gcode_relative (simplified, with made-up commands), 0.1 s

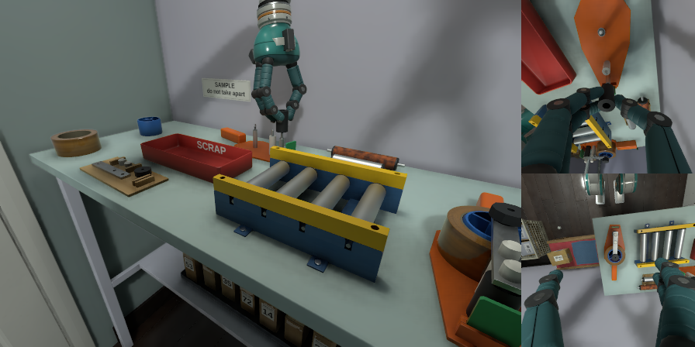R 408 -33 268, 0 0 -100, 0 100 0, 126, tips 0 -75 146, 12 74 147, -12 74 147. L 566 311 93, -9 -21 -97, 94 -35 -1, 12, tips 0 15 145, 12 -14 146, -12 -15 146. Base. Camera 165 56 188, 72 55 -42, 61 -79 0

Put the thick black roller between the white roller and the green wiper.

T2 G91 G1 X0.0 Y0.0 Z0.0 A0.2 B-0.1 C0.0 S0.0
